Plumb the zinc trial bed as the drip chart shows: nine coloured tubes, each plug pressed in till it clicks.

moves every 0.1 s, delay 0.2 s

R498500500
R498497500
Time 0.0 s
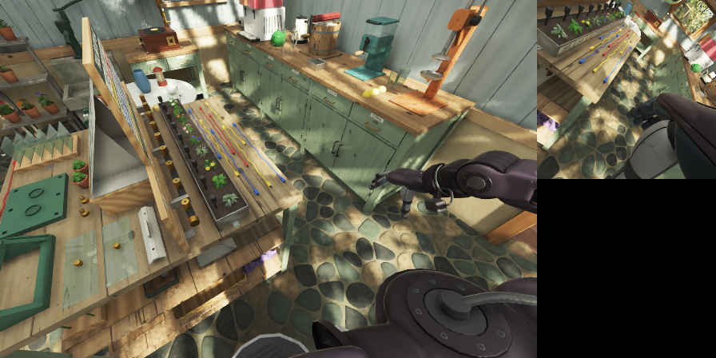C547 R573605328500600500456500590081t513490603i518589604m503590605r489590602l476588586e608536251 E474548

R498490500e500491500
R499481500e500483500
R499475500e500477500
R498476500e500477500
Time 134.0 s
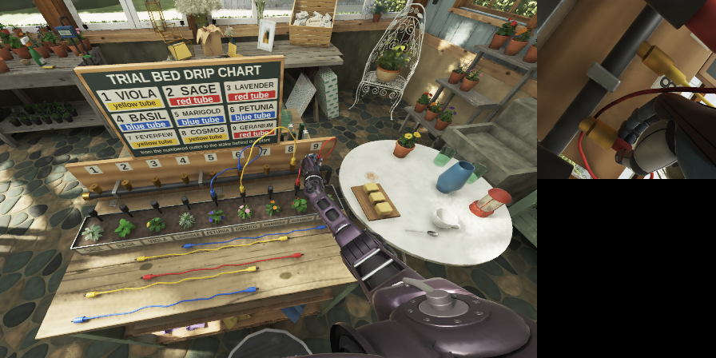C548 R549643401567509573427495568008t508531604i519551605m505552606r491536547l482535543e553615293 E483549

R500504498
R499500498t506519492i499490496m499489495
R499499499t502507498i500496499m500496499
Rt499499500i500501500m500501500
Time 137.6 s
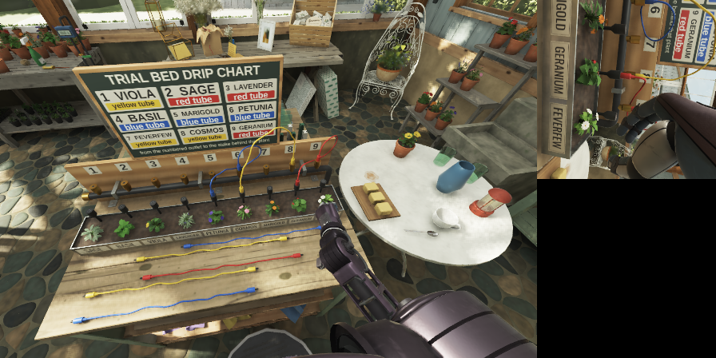C548 R550643337561560552445485582023t513522604i520557606m505557605r492534556l482533550e573621240 E483549

hold
B500503500
B501510500
B503517500
B504524500
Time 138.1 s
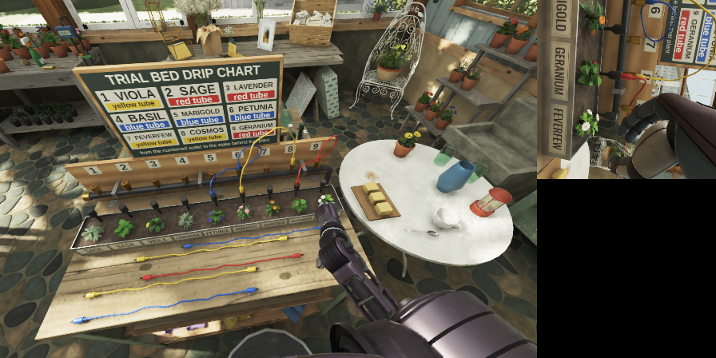C548 R550643337561560552445485582023t513522604i520557606m505557605r492534556l482533550e573621240 E483549

B504531500
B505538499
B506543499
R499500500 B507549499
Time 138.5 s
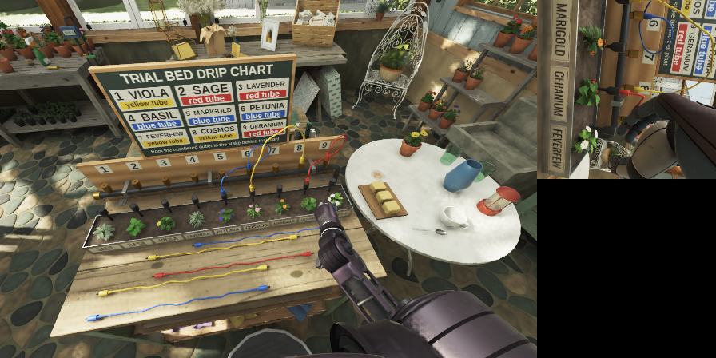C548 R549643337561560552445485582023t513522604i520557606m505557605r492534556l482533550e574621241 E483549

B508555500
B509559499
B509563499
B509567499
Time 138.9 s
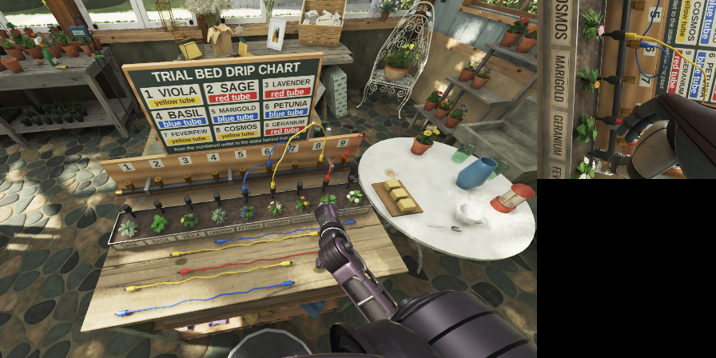C548 R549643338561560552445485582023t513522604i520557606m505557605r492534556l482533550e572621240 E483549

B509570500
B510572499
B511573499
B511574499
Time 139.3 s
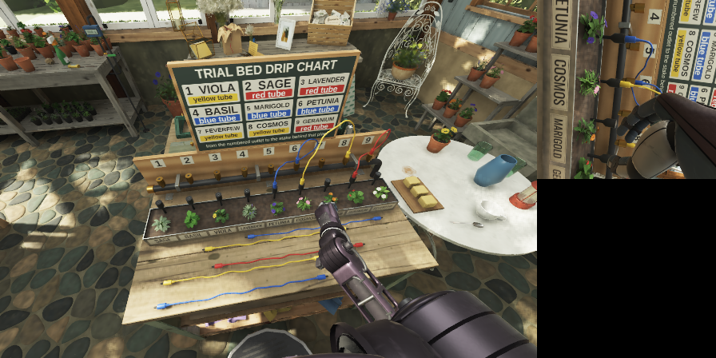C548 R550643338561560552445485582023t513522604i520557606m505557605r492534556l482533550e576621241 E483549

B510575499
B510574499
B510573499
B510571500
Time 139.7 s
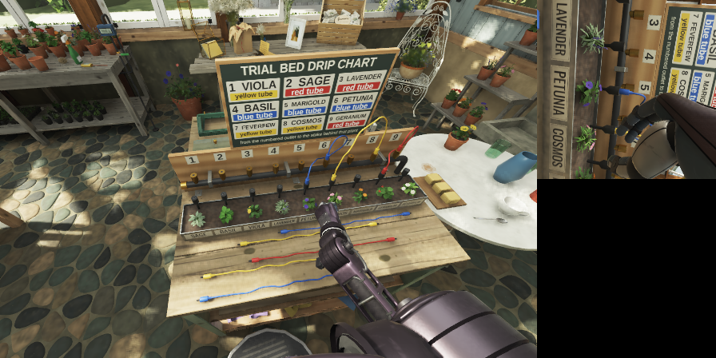C548 R550643337561560552445485582023t513522604i520557606m505557605r492534556l482533550e577621241 E483549

B510568500
B509564499
B509561499
B508556499
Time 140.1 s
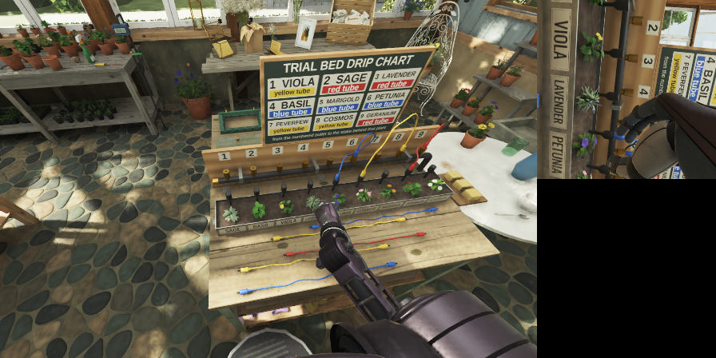C548 R550643338561560552445485582023t513522604i520557606m505557605r492534556l482533550e577621241 E483549

B507552499
B506546499
B506540500
B505533500
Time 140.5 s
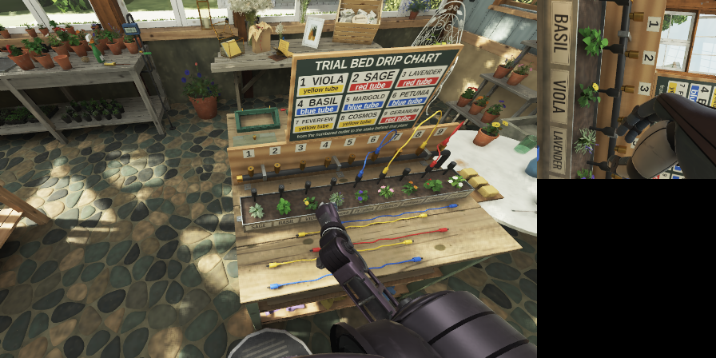C548 R550643338562560552445485582023t513522604i520557606m505557605r492534556l482533550e576621241 E483549

B504527500
B503520500
B502513500
hold
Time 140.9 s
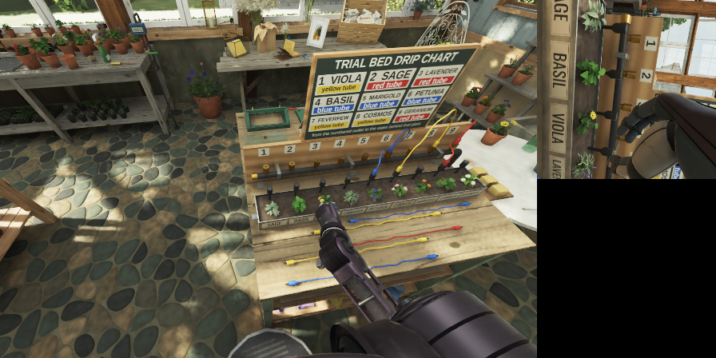C548 R550643338562560552445485582023t513522604i520557606m505557605r492534556l482533550e575621241 E483549

hold
hold
R501500499499501502500
R500500498497502505500
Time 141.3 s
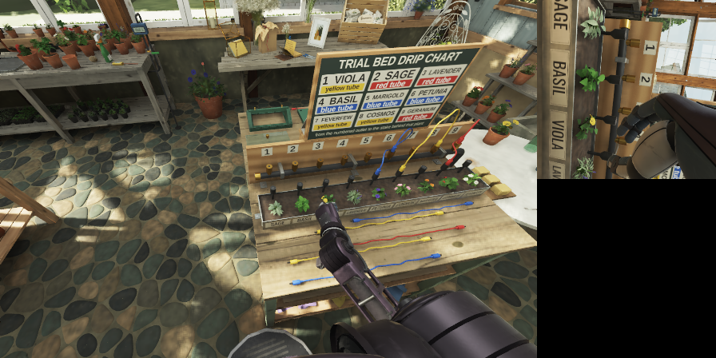C548 R550643338561560552445485582023t513522604i520557606m505557605r492534556l482533550e573621241 E483549

R502500497495503509500
R505501497493504512500
R508502496492505515500
R509503496491506516500
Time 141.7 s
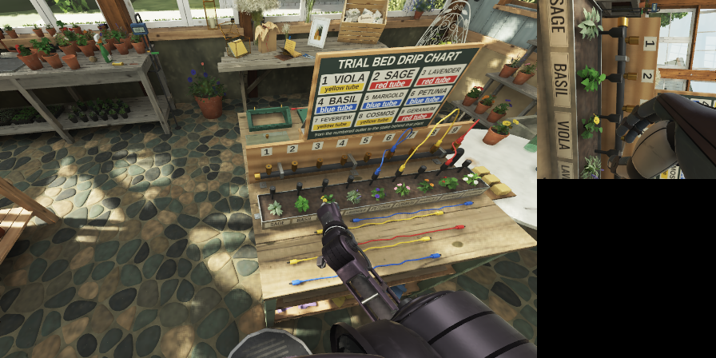C548 R551644337557567547449484585023t513522604i520557606m505557605r492534556l482533550e574621241 E483549

R509503496491506516500
R508503496491506516500
R508505495491506517500
R509506495491506517500
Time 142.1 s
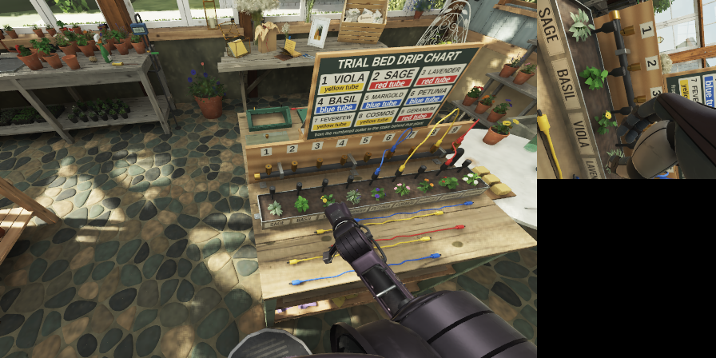C548 R554645335544583534459485590023t513522604i520557606m505557605r492534556l482533550e578618242 E483549

R509507496491506516500
R509508496491506516500
R509510496491506516500
R509512495491506516500
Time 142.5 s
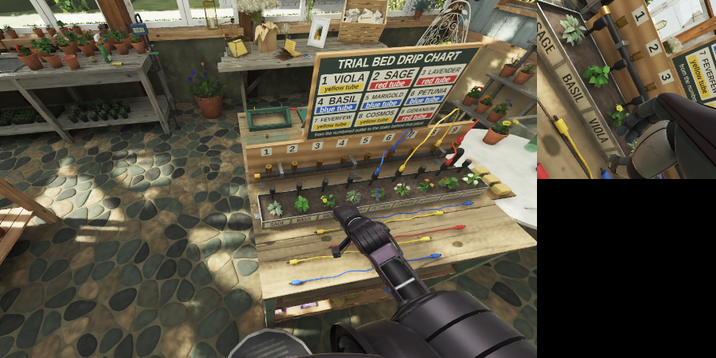C548 R557648333528593522469488594023t513522604i520557606m505557605r492534556l482533550e582616242 E483549

R509515496491506516500
R509519496491506516500
R508523496493505514500
R507526496494504512500
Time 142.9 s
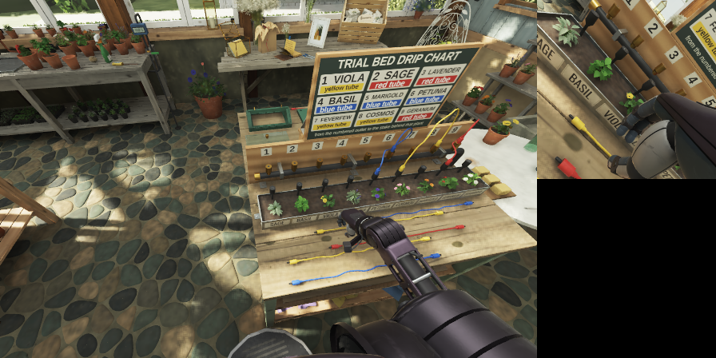C548 R561654330505600506480495598023t513522604i520557606m505557605r492534556l482533550e585613242 E483549

R504525498496503508500
R501520499498502504500
R499512500
hold
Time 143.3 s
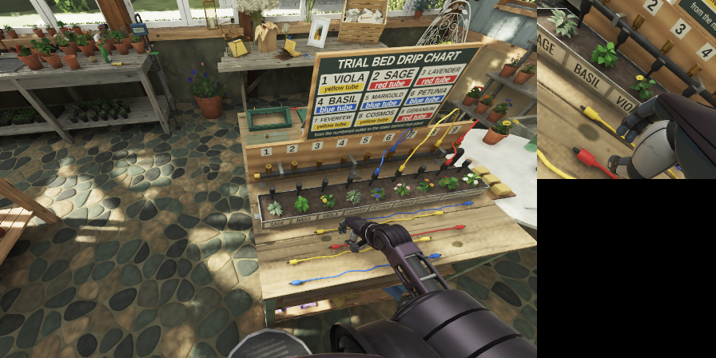C548 R563664329490599499486500599023t513522604i520557606m505557605r492534556l482533550e586612242 E483549

hold
hold
R496510499499499500500t500501500i500498500m500499500
R493519498t501506499i500495499m500496499r500500499l500500499
R492525498500499500500t500501500i500498500m500499500r500500499l501500500
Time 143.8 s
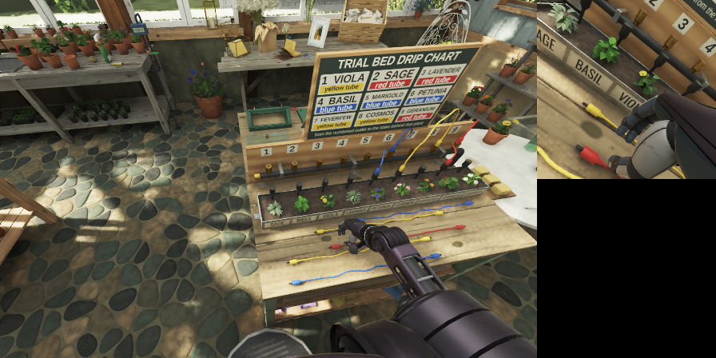C548 R563666329490599499486500599023t513522604i520557606m505557605r492534556l482533550e585613242 E483549

R493525498500499500500t500507499i499496499m500496499l500500499
R496522499t500500501i500499500m500499500r500500501l500500501
R497517499t500506499i500497499m500496499r500500499l500500499
R497513500t500497501i500502501m500501501r500500501l500500501
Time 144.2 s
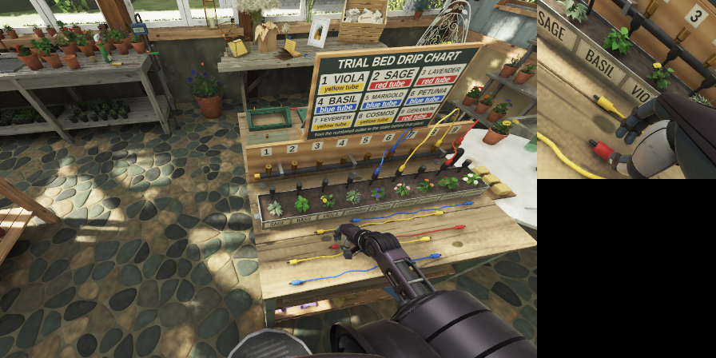C548 R561675328489599498485500599016t513525604i520553605m505555605r492534555l482533549e582615243 E483549

R498509500
R499505500r500500501
Ri500501500
hold
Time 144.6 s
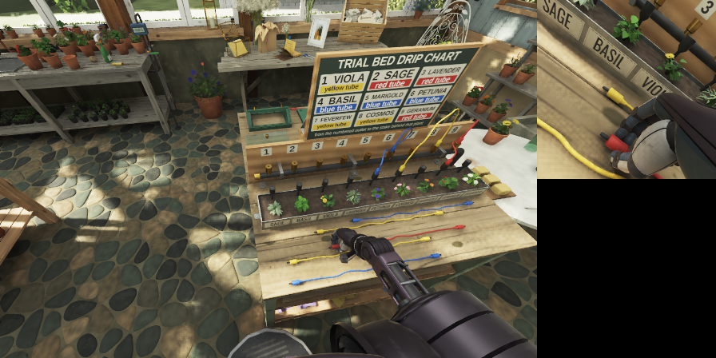C548 R560680328489599498484500599015t513526604i520553606m505553605r492534556l482533550e580617244 E483549

Rt500506500i500494500m500496501
hold
Ri500493500m500495501
Rt500504499i500497499m500498499
Rt501511497i499494498m500496498r500500498l501500499
